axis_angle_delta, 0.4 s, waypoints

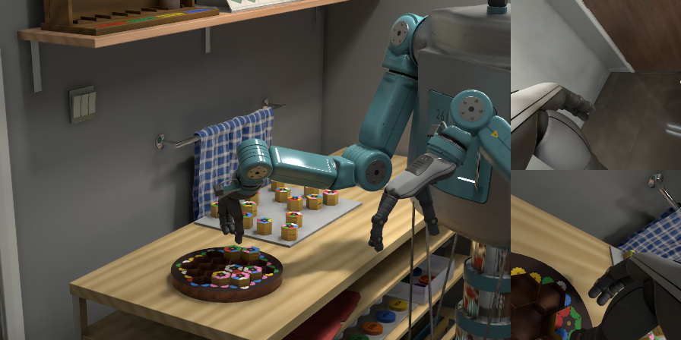R 452 -347 73, -4 2 -100, -6 -100 -2, 45, tips 16 17 125, 21 77 125, 4 77 126. L 413 216 258, 0 0 -100, -100 0 0, 96, tips 15 12 123, 21 -106 124, 4 -106 125. Base. Camera 1230 1255 767, -44 -85 -29, -89 46 0

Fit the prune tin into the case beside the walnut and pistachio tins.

right position: -10.2 -12.2 1.9; rotation: -0.38 -0.35 -0.86 1.9; gripper: 4.5; thumb: 0.0 0.1 0.0; index: 0.0 0.0 0.0; middle: 0.0 -0.1 -0.1
left position: 0.0 0.0 0.0
base: 0.0 0.0 0.0
